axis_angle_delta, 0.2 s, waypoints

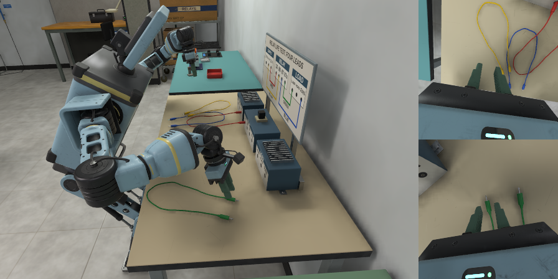R 515 -436 893, 31 -13 -94, -38 -93 0, 28. L 411 345 1053, 18 0 -98, 0 -100 0, 28. Base. Camera 436 -1037 1467, 3 85 -53, 100 -5 -3

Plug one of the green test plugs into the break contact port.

right position: 0.1 0.1 -1.8; rotation: 0.00 0.00 1.00 0.5
left position: 0.0 0.0 0.0
base: 0.0 0.0 0.0
